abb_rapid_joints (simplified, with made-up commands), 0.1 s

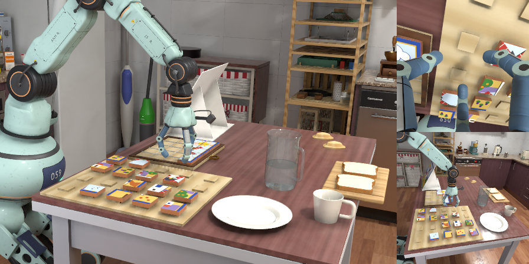R joints 8 24 98 2 48 104, 481 -66 72, 0 1 -100, -40 -92 0, 66, tips 0 -41 147, 36 20 147, -35 20 146. Torso joints 176. Base. Camera 852 -1445 527, -22 94 -26, 97 23 4
MoveAbsJ [7.8,23.7,97.9,2.4,47.9,104.4], v10, fine, tool0;
g_MoveTo 66.1;
Set_thumb [0.0,-41.1,146.7];
Set_index [35.9,20.2,146.8];
Set_middle [-35.4,20.1,146.3];
Set_torso [175.7];
Set_base [0.0,0.0,0.0];

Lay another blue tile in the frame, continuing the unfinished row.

MoveAbsJ [13.2,25.7,94.7,3.3,49.1,107.4], v400, fine, tool0;
g_MoveTo 66.3;
Set_thumb [0.0,-41.0,146.7];
Set_index [36.0,20.2,146.8];
Set_middle [-35.5,20.2,146.2];
